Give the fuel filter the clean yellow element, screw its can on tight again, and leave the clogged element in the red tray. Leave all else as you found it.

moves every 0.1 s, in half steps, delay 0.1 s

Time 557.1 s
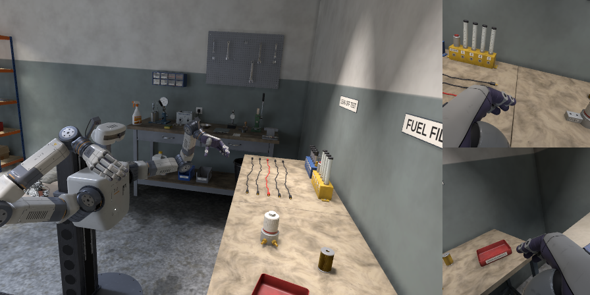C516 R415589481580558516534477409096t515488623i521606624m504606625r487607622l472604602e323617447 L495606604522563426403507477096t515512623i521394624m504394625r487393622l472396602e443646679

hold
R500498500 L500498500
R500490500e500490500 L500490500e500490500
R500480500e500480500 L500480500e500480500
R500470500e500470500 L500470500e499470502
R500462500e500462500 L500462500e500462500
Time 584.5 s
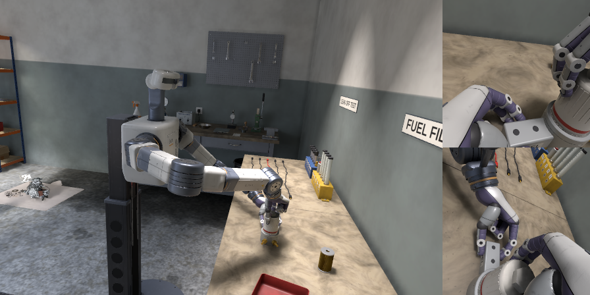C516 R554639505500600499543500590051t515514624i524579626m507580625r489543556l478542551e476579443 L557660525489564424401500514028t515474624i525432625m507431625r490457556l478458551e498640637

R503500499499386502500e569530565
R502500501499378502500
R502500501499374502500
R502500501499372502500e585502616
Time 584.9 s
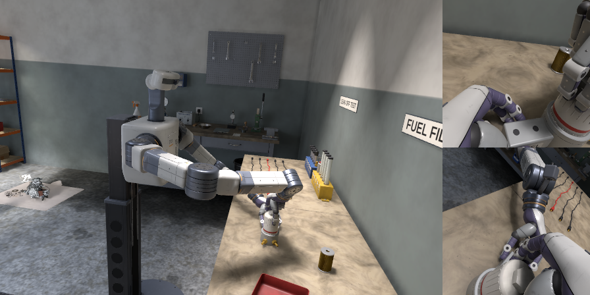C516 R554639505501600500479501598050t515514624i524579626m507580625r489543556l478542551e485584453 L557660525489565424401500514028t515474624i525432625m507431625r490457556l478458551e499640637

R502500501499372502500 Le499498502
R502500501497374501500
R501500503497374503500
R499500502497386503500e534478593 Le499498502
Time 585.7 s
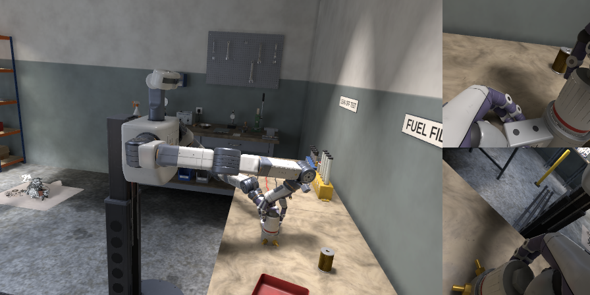C516 R554639505501600500400501495053t515512624i524579625m507580625r489543556l478542551e504578488 L557660525489564424401500514028t515474624i525432625m507431625r490457556l478458551e498640638

Rt500497500i500505500m500505500
Rt500494500i500507500m500507500r500499502l500499501
Ri500504500m500503500r500498506l501498505
Rt500498500r500499504l500499503
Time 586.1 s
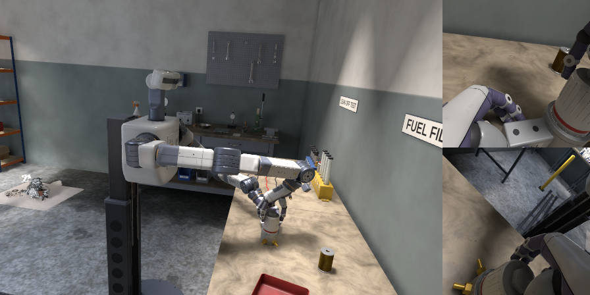C516 R554639505500600500400500494065t515506624i524586626m507586625r490542558l478541553e504578488 L557660525489564424401500514028t515474624i525432625m507431625r490457556l478458551e498640638

R500500500500508500500t500501500r501497504l501499505
R500500500500536500500t500502500r501498504l500500503
R501502498500570500500l500500502e491506472
R501502498500600500500r500500502l500500502
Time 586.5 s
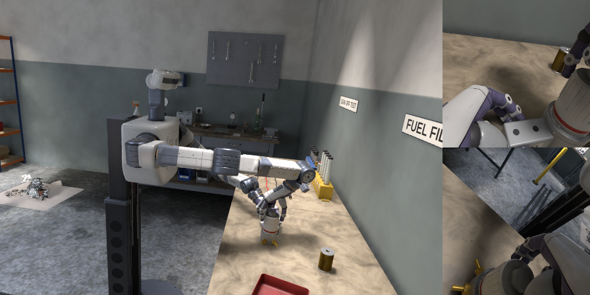C516 R554639506500600500401500515064t516507624i524586626m507586625r491539564l478540557e503579486 L557660525489564424401500515028t515474624i525432625m507431625r490457556l478458551e498640638

R501500498500616500500r499501502l501499502
R501498498500624500500e456496394
R501498498503624499500
R500498500503624499500r500500501e427482381
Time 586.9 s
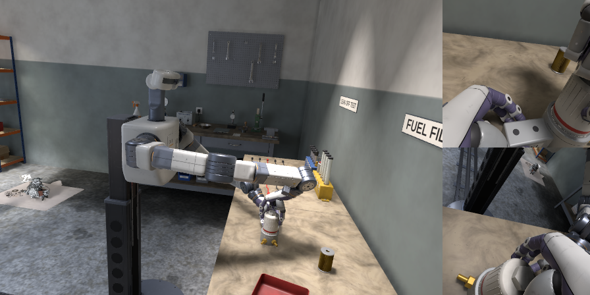C516 R554639505500600499440501580063t516507624i524586626m507586625r490540565l479539559e496579468 L557660525489564424401500515028t515474624i525432625m507431625r490457556l478458551e499640638

R500498500503624499500
R500498500501626498500e419464403
R500500500501624498500
R499498502501614498500
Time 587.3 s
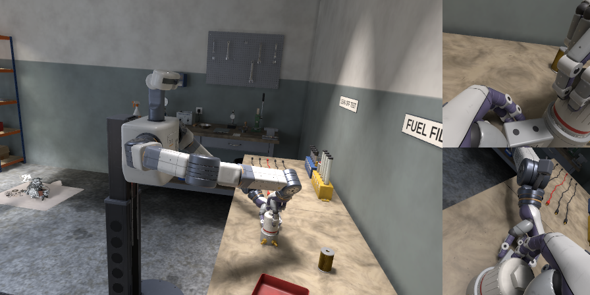C516 R554639505499600499516502599063t516507624i524586626m507586625r490540566l479539559e482573450 L557660525489564424401500515028t515474624i525432625m507431625r490457556l478458551e499640638

R499498502503606499500e451432468
R499498502503588499500
R499500502501568498500
R499502502500556500500 Lt502467487i497517495m499515494
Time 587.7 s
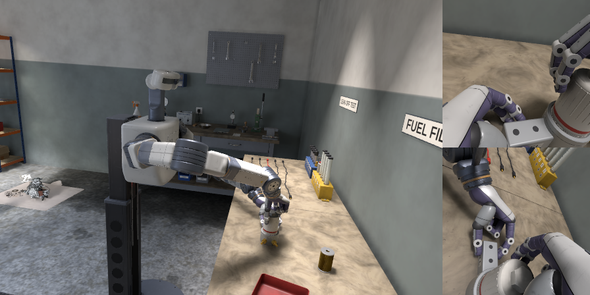C516 R554639505500600500569500572063t516507624i524586626m507586625r490540566l479539559e475560446 L557660525489564424401500515028t515474624i525432625m507431625r490457556l478458551e499640638

R502500501500550500500
R502500501500550500500
R500500500500548500500e511428553
R500500500500548500500e506460534
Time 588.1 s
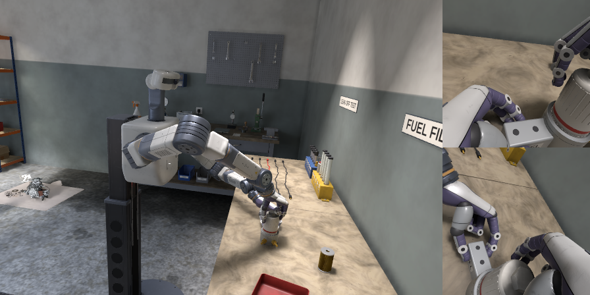C516 R554639505500600500588500547063t516507624i524586626m507586625r490540566l479539559e476545456 L557660525489564424401500515028t515474624i524432625m506431625r490457556l478458551e499640638

R500500500500548500500e503494508
R503500499500548500500e504512495
R502500501500546500500e505526485
R502502501500556500500e507542479
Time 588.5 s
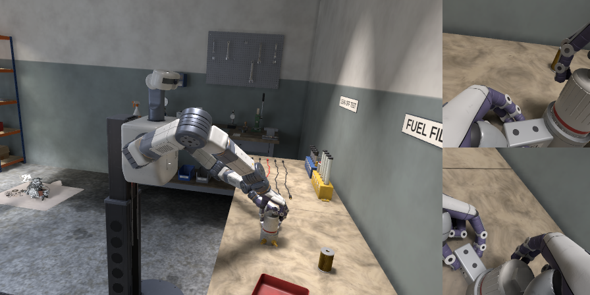C516 R554639505500600500598500518063t516507624i524586626m507586625r490540566l479539559e477546456 L557660525489564424401500515028t515474624i524432625m506431625r490457556l478458551e498640638

R502500501500584500500e522564486
R503500499500610500500e541568508
R503500499500624500500
R502500501500624500500
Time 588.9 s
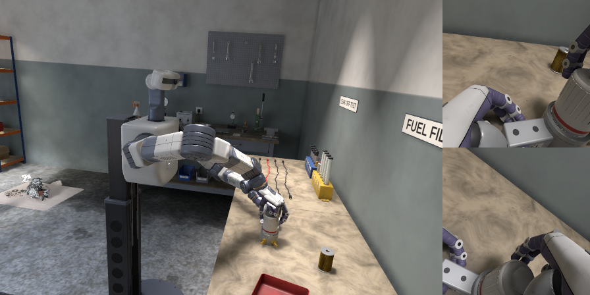C516 R554639505500600501590500456063t516507624i524586626m507586625r490540566l479539559e483557456 L557660525489564424401500515028t515474624i524432625m506431625r490457556l478458551e499640638

R501500503500624500500e567508588
R501502503499624502500
R500502500499626502500
R499504502499624502500e549526584
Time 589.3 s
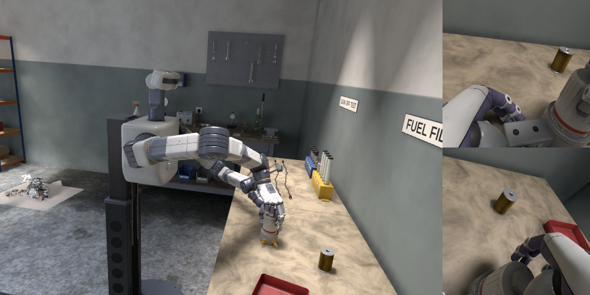C516 R554639505501600501530500405063t516507624i524586626m507586625r490540566l479539559e495560472 L557660525489564424401500515028t515474624i524432625m506431625r490457556l478458551e499640638

R500502500499626502500
R501500503499620502500t499505500i500495500m500495500e534534569
R501500503501606503500
R502500501500580500500t500505500i500495500m500495500
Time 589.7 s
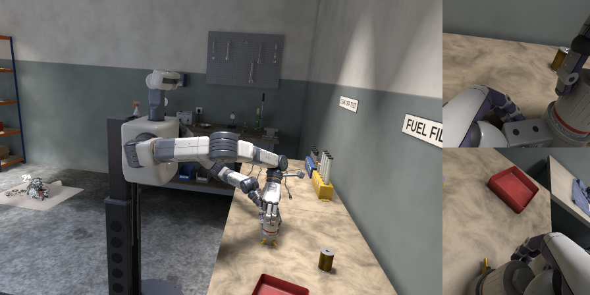C516 R554639505500600500454500411057t515511624i524582626m507582625r490540566l479539559e501566484 L557660525489564424401500515028t515474624i524432625m506431625r490457556l478458551e499640638

R501502498500542500500t500504500i500495500m499500500
Rt500504500i499500500
Rt501509499i499496499m500495499r500500499
R502500501500488500500t502522497i498490499m500488498r500500497l500500498
